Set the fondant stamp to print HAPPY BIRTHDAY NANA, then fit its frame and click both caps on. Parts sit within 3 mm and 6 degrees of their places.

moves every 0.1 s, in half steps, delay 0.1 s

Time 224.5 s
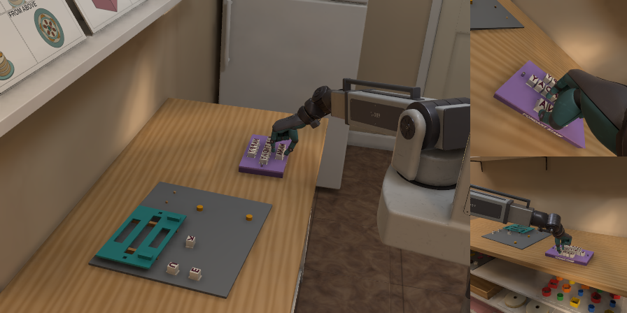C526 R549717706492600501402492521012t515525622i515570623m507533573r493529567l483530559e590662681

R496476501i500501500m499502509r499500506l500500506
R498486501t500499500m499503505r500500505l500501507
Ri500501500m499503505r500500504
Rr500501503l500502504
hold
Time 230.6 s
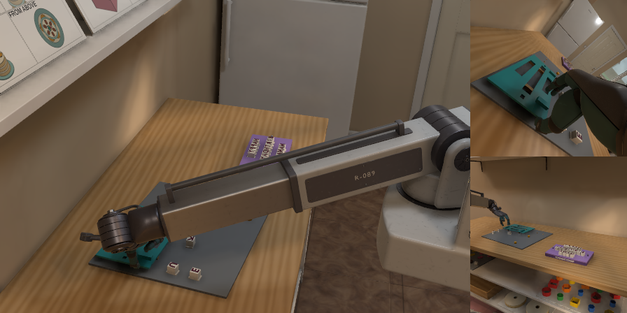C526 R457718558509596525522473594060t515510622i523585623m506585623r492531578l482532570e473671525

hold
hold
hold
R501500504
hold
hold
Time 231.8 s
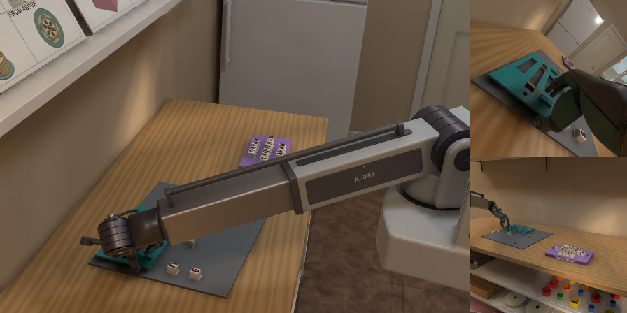C526 R457722558509596525523473593051t515515622i523581623m506580623r492531578l482532570e473674524

R500510500t500501500i500496500m500495500
Rt500502500i500497500m500495500
Rt500503500i500496500m501500500
Ri500495500m500502500
Rt500503500i500494500m500502500
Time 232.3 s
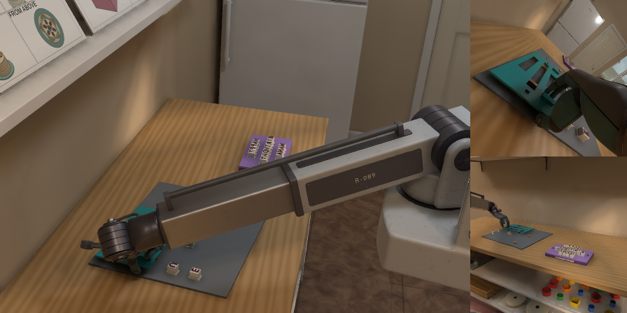C526 R457723558509596525523473594043t515518622i523575623m506576623r492531578l482532570e473675524

Rt500503500i500499500
Rt499500500i500498500
Rt501513497i499491499m500493498r500499498l501500499
Rt502526492i499484497m500486496r500499496l501500497
Rt504536486i498479495m499482494r500499496l502499496
Rt503534487m499486495r500499496l502499496
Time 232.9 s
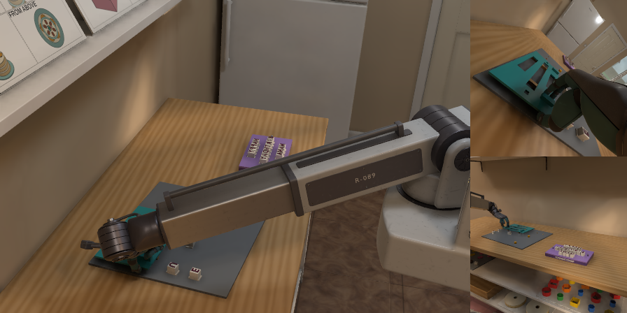C526 R457723558509596525523473594036t515521621i524572623m506572622r492530575l482531567e473675524

Rt504535487i498478495m499484495r500499496l502498497
hold
hold
Rt505535486m500485495
Ri497480495
Rt505536486
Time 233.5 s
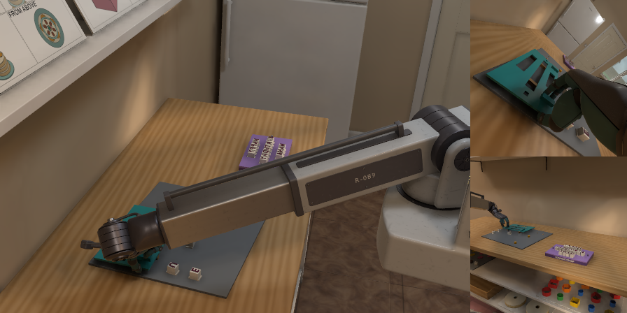C526 R457723558509596525523474594035t514521622i524571623m506571622r492529573l484529564e473675524

hold
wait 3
R499482503
R502464506
R511450517
R523448534
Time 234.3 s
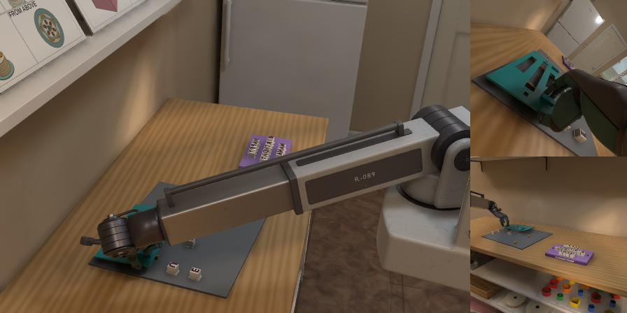C526 R457719558509596525523474594035t514521622i524571623m506571622r492529573l484529564e474670526

R541460560
R554476580501498502500
R563490592
R566496595
R565500598
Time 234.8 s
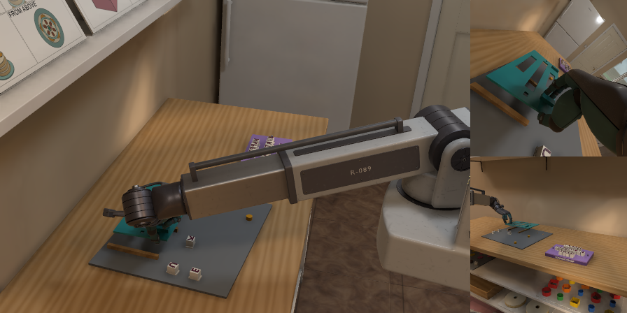C526 R470711577508597524522474594035t514521622i524571623m506571622r492529573l484529564e489664543

R565500598503498501500
R564500596
R566498595
R567500597
R567500597503498501500
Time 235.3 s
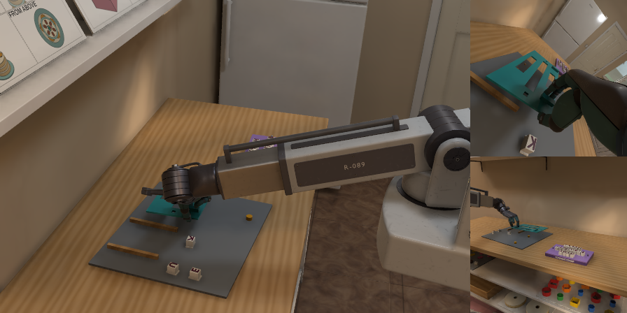C526 R487711602507597525522474594035t514521622i524571623m506571622r492529573l484529564e507663564

R564500596
R564498596
R564500596
R564500596503498501500
R565500598
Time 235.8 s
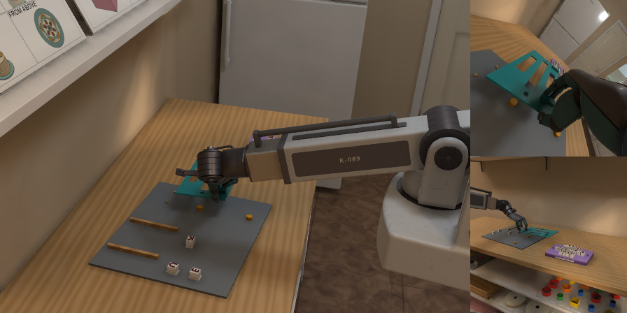C526 R503712625506597525521475594035t514521622i524571623m506571622r492529573l484529564e521663581

R565498598
R565500598
R564500596
R564500596503498501500
R564498596
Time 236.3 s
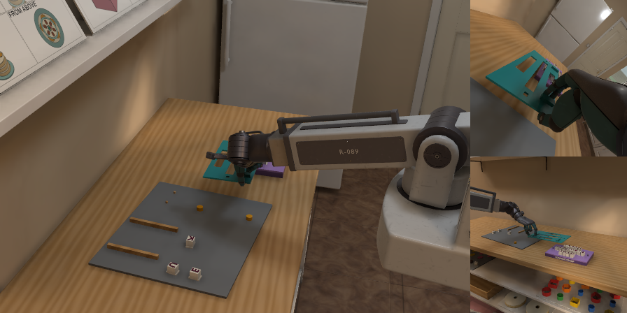C526 R522712653505597525520475595035t514521622i524571623m506571622r492529573l484529564e540662604

R565500598
R564500596
R560500589504498501500
R553502581
R544506569
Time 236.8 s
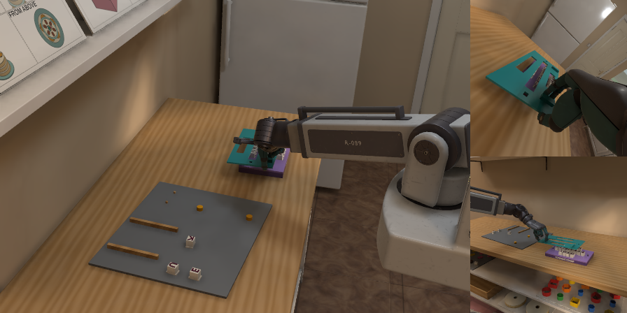C526 R539712677504597526518474595035t514521622i524571623m506571622r492529573l484529564e554663623

R536508557
R523512541
R513514525
R506510511
hold
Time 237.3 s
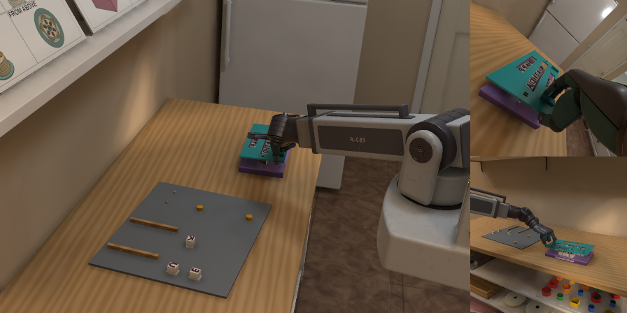C526 R546714689504596526518474595035t514521622i524571623m506571622r492529573l484529564e559665631

hold
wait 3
R496500501
R496500499
hold
hold
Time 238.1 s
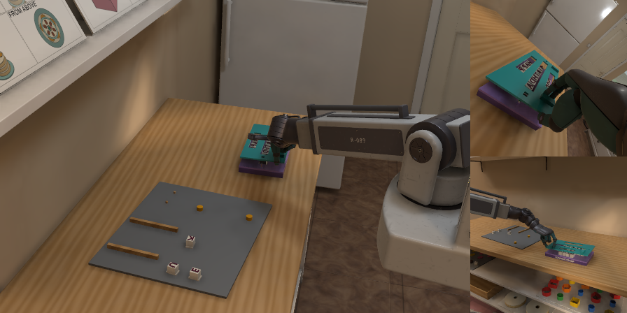C526 R546715689504596526518473595035t514521622i524571623m506571622r492529573l484529564e558666631

hold
R497498499499500503500
R497500497
R497500497499500503500
R497500499499500503500
R498502501
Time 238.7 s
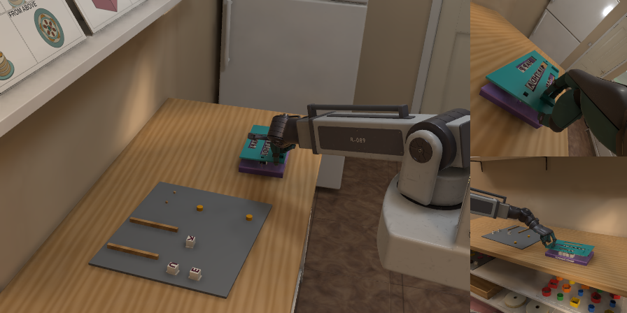C526 R546715688502597525519475595035t514521622i524571623m506571622r492529573l484529564e559665631

R500506500
R500506500
R498504501
R498502501
hold
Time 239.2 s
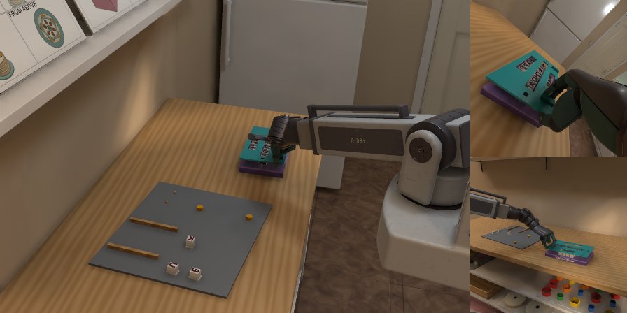C526 R546716688502597525519476595035t514521622i524571623m506571622r492529573l484529564e559666631

hold
R500500500501498502500
hold
hold
hold
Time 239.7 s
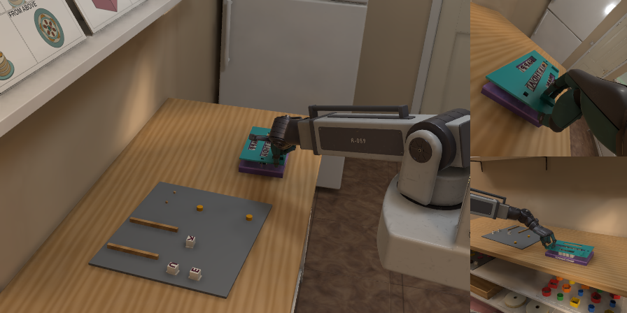C526 R546716688501597524518476595035t514521622i524571623m506571622r492529573l484529564e559666631

hold
R498502501
R499502503
R499504503
R500506500
R500508500
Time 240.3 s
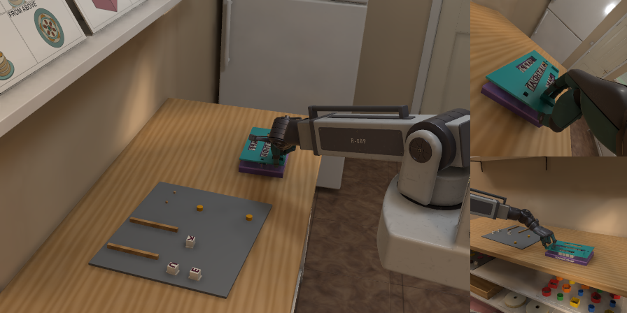C526 R546717688501597524518476595035t514521622i524571623m506571622r492529573l484529564e559667631

R498508501
R498508501
R498506501
R498504501
R497502499
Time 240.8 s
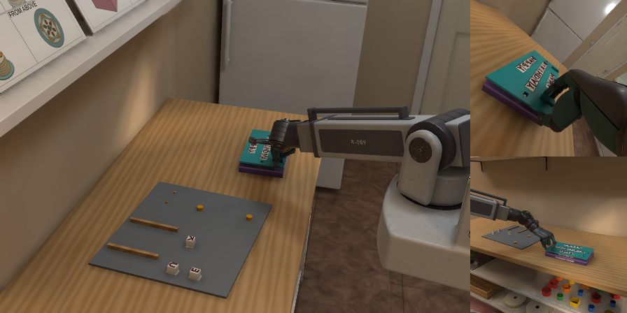C526 R546719688501597524518476595035t514521622i524571623m506571622r492529573l484529564e559668631

R499502498
R500504500
R501506502
R499506503
R498508501
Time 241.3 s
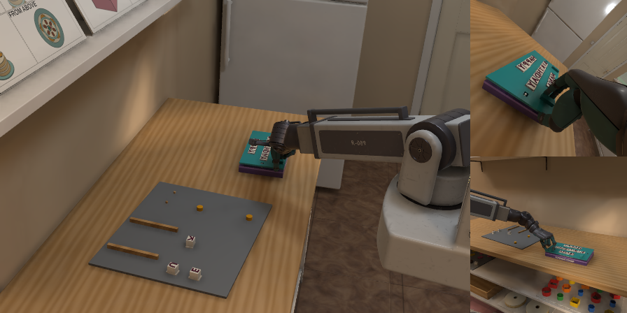C526 R546720688501597524518476595035t514521622i524571623m506571622r492529573l484529564e559670631

R498510501
R498508501
hold
hold
Rt504528491i498485497m499489497l500500501
Rt501510498i499495499m500496499r500500499l499500500
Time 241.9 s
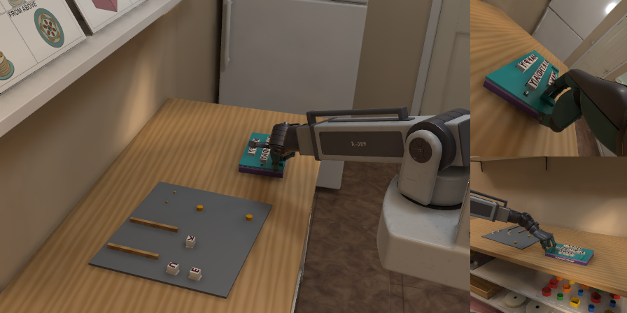C526 R546722688501597524518476595035t514521622i524571623m506571622r492529573l484529564e559671631

Rt500499500i500501500m500501500r500500501l501500500
Rr500500501l501500500
Rm500501500r500500501
Rt500500499i500501500m500501500r500500499
Rt500498500i500503500m500503500r500500499
Rt501495500i500508500m500506500r500500501l500501502
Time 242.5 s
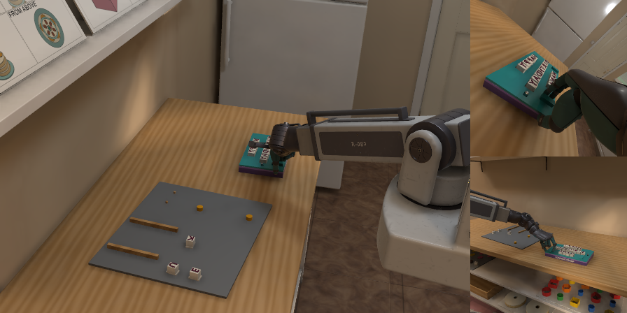C526 R546722688501597525518475595041t514518622i524573623m506574622r492530573l483529564e559671631

Rt501493500i500509500m500510500r500501503l499502504
R498502501t501495500l500501503
Rt501498500r499501502l500501502
Rm500501500r499501502l500501502
R498498501
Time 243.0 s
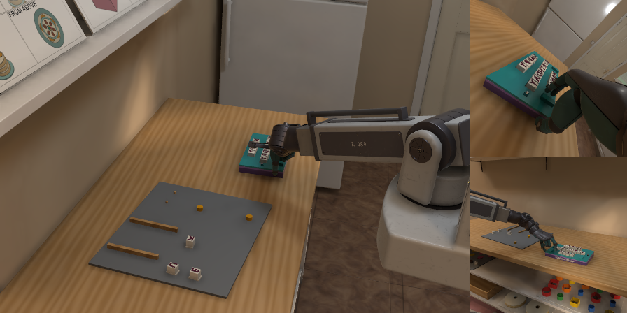C526 R546722688501597525518475595056t515512622i524583623m506584622r491531577l483531567e559671631

R498492501l500501502
R500484500l500501502
R500476500
R498470501l500501502
R498470501
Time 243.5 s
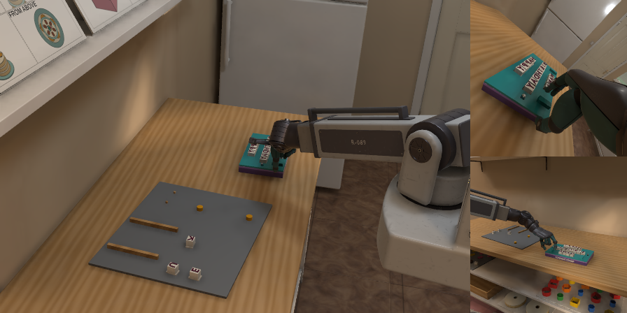C526 R546717688501597525518475595056t515512622i524583623m506584622r491531578l482532570e559667631

R498476501
R498486501
hold
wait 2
Ri500501500m500499500
Rt500495501i498507499m499489498
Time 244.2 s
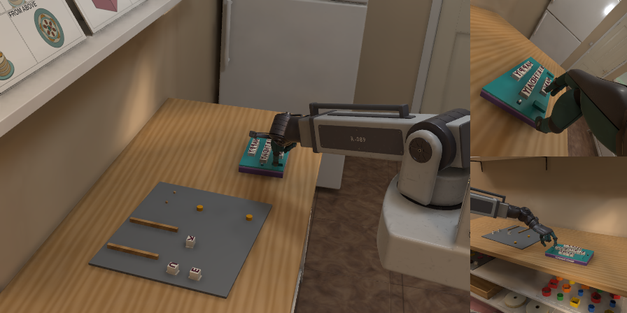C526 R546714688501597525518475595056t515512622i524583623m506584622r491532579l482532570e559664630

Rt500487501i495514498m498476490
Rt500482500i494517496m499465480
Rt500484499i494514496m501468474
Rt500490499
Ri498503499m501492489
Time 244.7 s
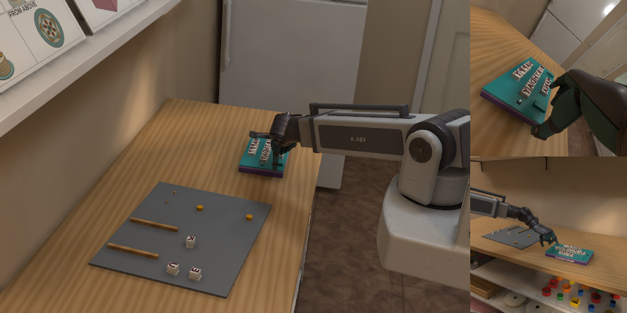C526 R546714688501597525518475595065t515493622i517602619m505544599r491532579l482532570e559664630

Rm500495492
Rm500496493
R494496496500496500500t500504500i500497501
R485488486498488501500t500507500i500494502
R468484475496478499500t500510500i500491503
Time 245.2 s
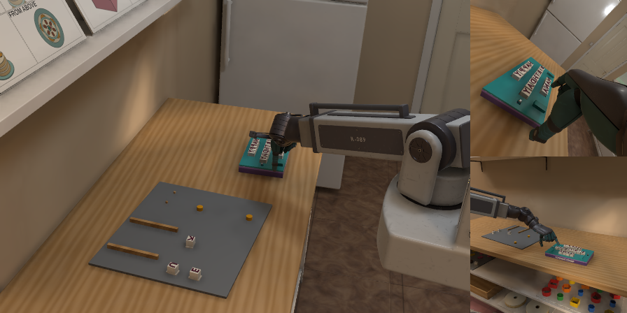C526 R545713687500597525516476596062t515492622i516602619m506536587r491532579l482532570e560663629

R449486465495466498500t500510500i499490503
R432492459493458498500t500510497i499490498
R420496454493452498500t500511489i500490491
R415498452493448498500t500510487i501490486
R416500445493448498500t501509488i502490486
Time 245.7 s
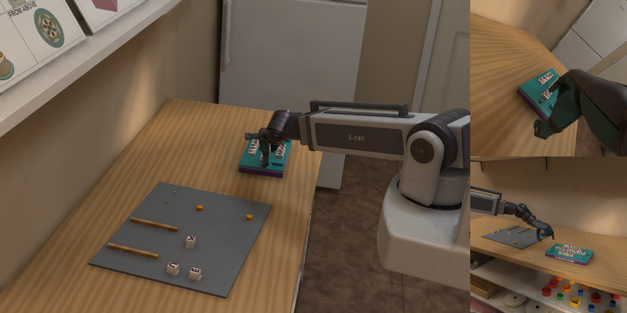C526 R529710676495598519482481596036t515510615i515585616m506536587r491532579l482532570e557659624

R421500441493448498500t501509493i501490492
R426500435492446496500t501509495i501491497
R433500431492448496500t500505498i500498499
R434502424492448496500t501504498i501497499
R442504421492448496500t500502500i500497499m500500499
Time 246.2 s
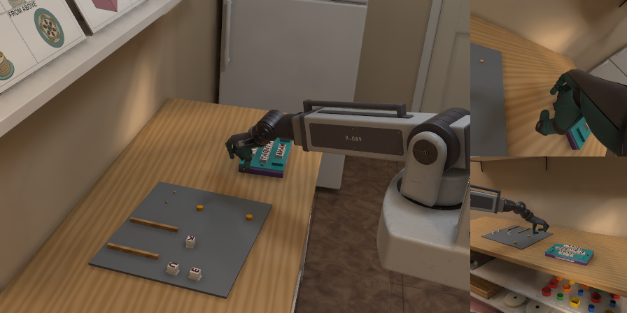C526 R510710659492599510439487578018t516521605i517574606m506536587r491532579l482532570e551657618

R447506417494446494500t501503499i501494498m500499496r500499496l501500497
R451510418494448494500t500501499i500499500m500501500r500500499l500500501
R451514422494450496500t500502499i500498500m500500501r500500499l500500501
R450520433496456495500t500500499i499502501m500501502r500500501
R451526445496460495500t500499500
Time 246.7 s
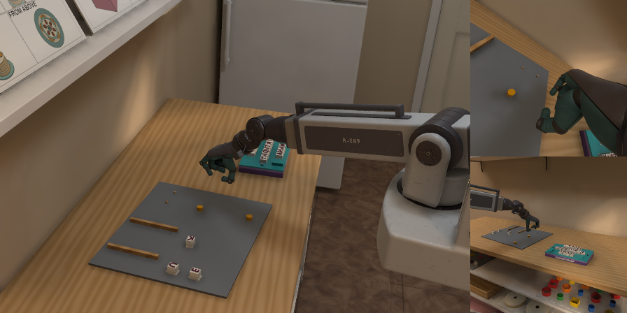C526 R497713637495600503410494543013t517525604i517570605m506536586r491532578l482532570e544658613

R457530458496468495500t500499500i500501500
R468534471497476497500
R478534480499484498500
R487534488500490500500
R494530494
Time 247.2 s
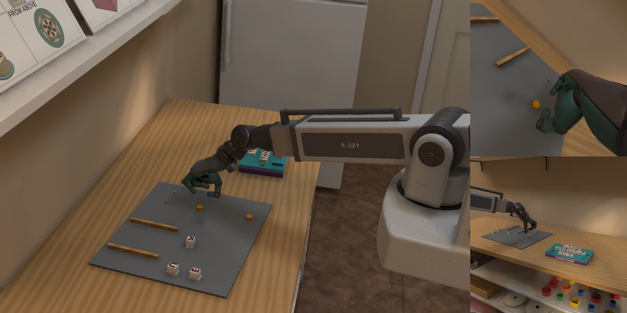C526 R488721628498600501402498522015t517524604i517571605m506536587r491531578l482532570e537665613

R497524499498498501500
R498516501
R499508503
hold
hold
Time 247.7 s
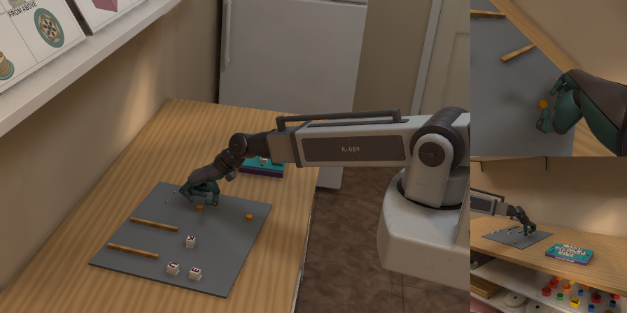C526 R488726628498600500402498520015t517524604i517571605m506536587r491531578l482532570e537668613

R502506499t500501500i500499500
R504514499t501504500i501495500
R502520499i500495500
R501520502t500504500i500495500
R501516502t500503500i500495499
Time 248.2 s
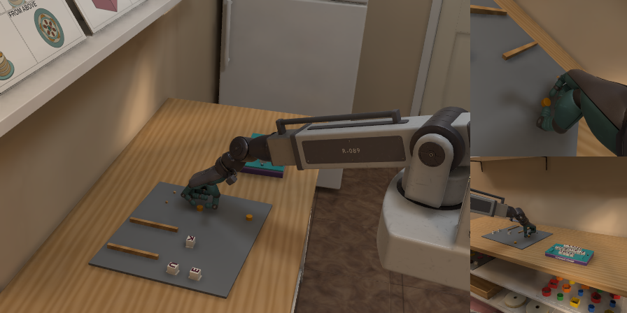C526 R488729627497600500402497520009t518527604i518567605m506536587r491531578l482532570e537670613

R498510501i501495499
R498506501t500502500i501495499
Rt500503500i501495499
Rt500504500i500496499
Rt500501499i500499499r500500499
